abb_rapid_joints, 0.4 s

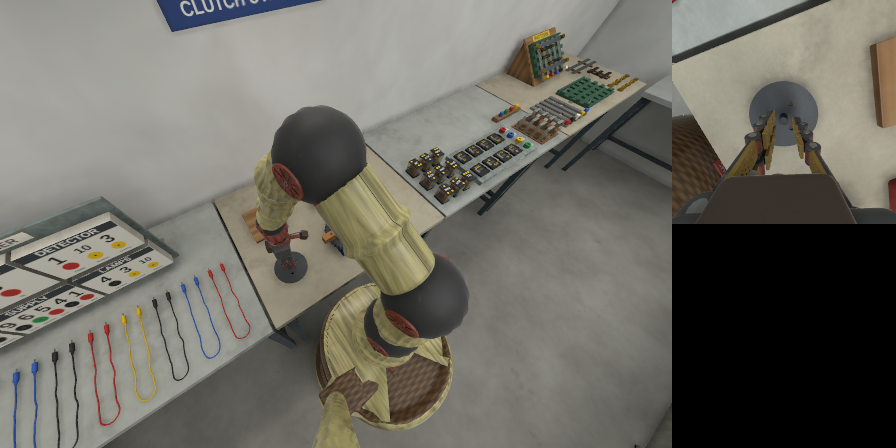R joints -15 2 41 111 0 26 -59, 422 109 57, -1 0 -100, 96 -27 -1, 28. Torso joints 253. Camera 33 155 880, 44 -30 -85, -55 -83 0
MoveAbsJ [-15.4,2.0,41.2,111.4,0.3,25.7,-59.0], vmax, fine, tool0;
g_MoveTo 27.6;
Set_torso [252.7];

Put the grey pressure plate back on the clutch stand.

MoveAbsJ [-15.4,3.9,42.6,110.5,0.3,23.1,-59.0], vmax, fine, tool0;
